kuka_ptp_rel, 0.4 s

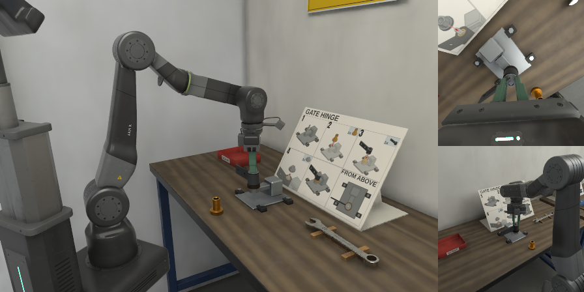R joints 35 24 84 0 72 -146, 394 -318 116, 0 0 -100, -94 -35 0, 18. Torso joints 355. Base. Camera -560 -762 507, 82 49 -29, 50 -87 -5

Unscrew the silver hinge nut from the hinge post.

PTP_REL {A1 -0.02, A2 0.01, A3 -0.01, A4 -0.01, A5 0.02, A6 -0.13}
GRIP(37.2)
